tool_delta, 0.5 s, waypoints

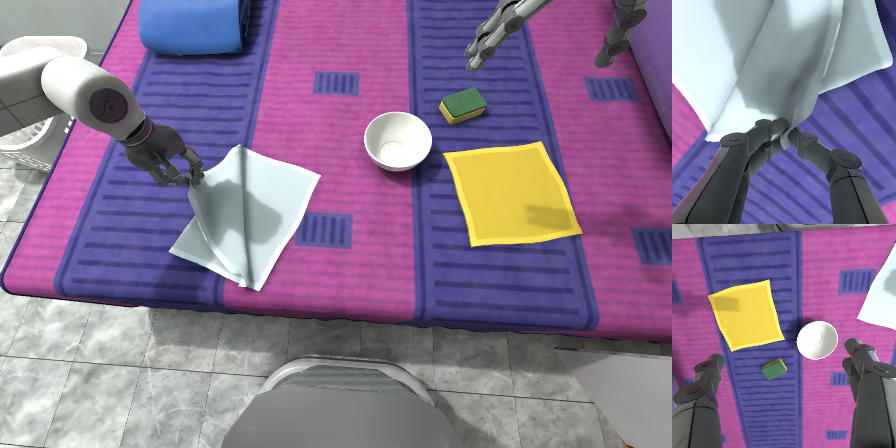R 231 248 301, 0 100 0, -100 0 7, 126, tips 0 -75 146, 12 74 147, -12 74 147. L -329 521 304, 4 100 4, -79 6 -61, 0, tips 0 12 146, 12 -4 148, -12 -3 147. Camera 599, -3 94 35, 100 3 0

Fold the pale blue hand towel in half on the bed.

R500500501500500500500 L542434475498501540500t500473484i500523487m500522488
